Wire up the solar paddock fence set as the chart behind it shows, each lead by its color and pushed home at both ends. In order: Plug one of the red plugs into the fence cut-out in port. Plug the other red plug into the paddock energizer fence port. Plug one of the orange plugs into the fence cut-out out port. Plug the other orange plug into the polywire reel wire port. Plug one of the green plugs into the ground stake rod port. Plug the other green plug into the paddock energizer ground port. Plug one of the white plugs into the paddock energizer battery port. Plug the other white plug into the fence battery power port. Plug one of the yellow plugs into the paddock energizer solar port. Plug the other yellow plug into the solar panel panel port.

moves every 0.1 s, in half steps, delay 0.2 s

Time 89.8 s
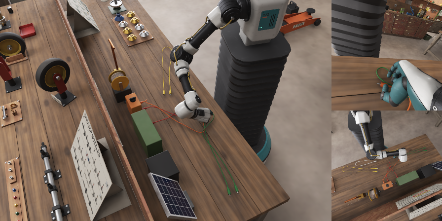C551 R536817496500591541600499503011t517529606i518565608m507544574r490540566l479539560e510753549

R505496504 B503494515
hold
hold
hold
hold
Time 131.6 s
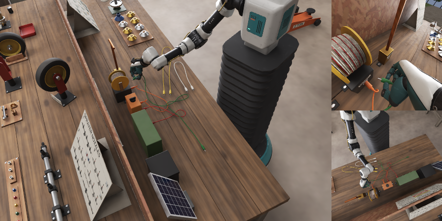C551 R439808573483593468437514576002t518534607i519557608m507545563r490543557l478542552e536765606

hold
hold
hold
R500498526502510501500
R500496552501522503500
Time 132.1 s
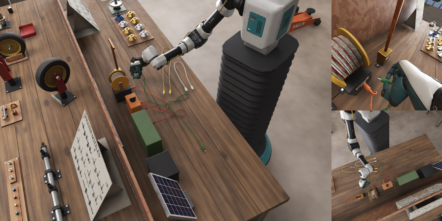C551 R439808573483593469437514576002t518534607i519557608m507545563r490543557l478542552e536764606

R501496581503534503500
R497498596505540504500
R492508596505542504500
R487522579505536504500
R480540542504522502500
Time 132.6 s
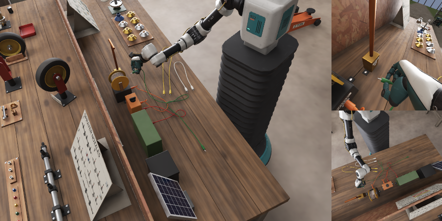C551 R438808590474593476456511589002t518534607i519557608m507545563r490543557l478542552e535761614

R477548508502510501500t502505498m500499501
R484534491
Ri501495497
Rm500501499r500500499l501500499
Rt500504498i500496498l501500500
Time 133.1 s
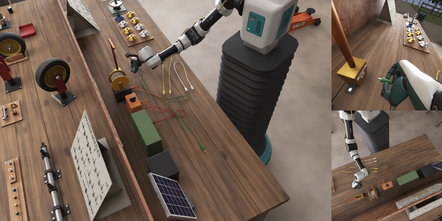C551 R433817597470593481469509595002t519534606i519557608m507544564r490543557l478542552e532762608

hold
Rm500500501r500500501
Rm500499501
hold
hold
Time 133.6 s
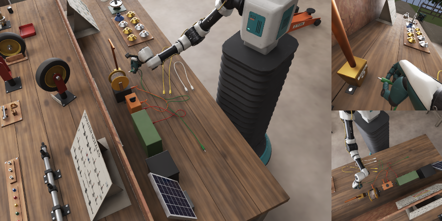C551 R433817597470593481469509595002t519534606i518557608m507545564r490543557l478542552e533762608

R489496491500494504500
R475496483499488508500
R464496476497488507500
R464496478498492506500
R472496484
R482496490l500499500
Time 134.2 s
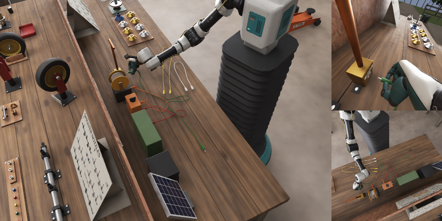C551 R428817594468592478463509592002t519534606i518557608m507544564r490543557l478542552e530761604

R488496493
R490496494
R493496495
hold
Rt501505498i501495497r500500499
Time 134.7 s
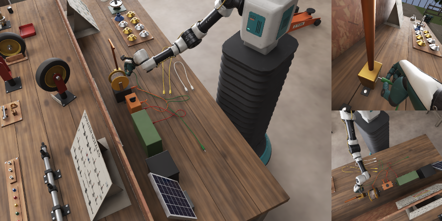C551 R423818592467592478462508592002t518534606i518557608m507544564r490543557l478541552e527759599

Rt501506498i501494497m500500499l500501500
Rt501507497i501493496l500501499
Rm500501499
Rt501508496i502492495
Rt502514493i503487492l501500500
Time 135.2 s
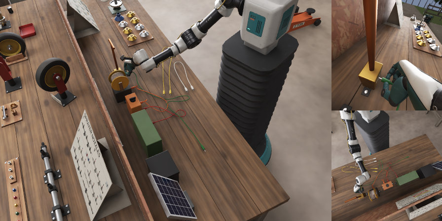C551 R423818592467592478462508592001t518534606i518557608m507545563r490543557l478542551e527759599

R501494498t503520489i504482488
R499494497t503520489i504482488
R497494497t503520488i505481487
R492492492
R491492490r500501499
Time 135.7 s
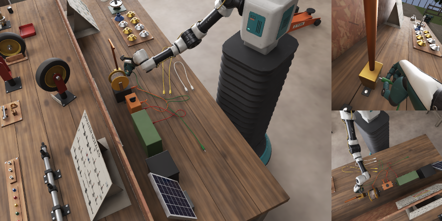C551 R423817592467592478462508592000t518535606i519557608m507545563r490543557l478542551e527759599

R488492486
R488492486
R485492485
R483492484
R484492482
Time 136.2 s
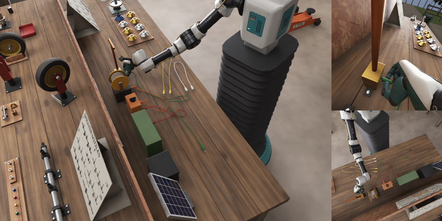C551 R421817591467592478462508592000t517536606i518557608m507545563r490543556l478542551e525758596

R485492483
R489494485
hold
hold
R494494489
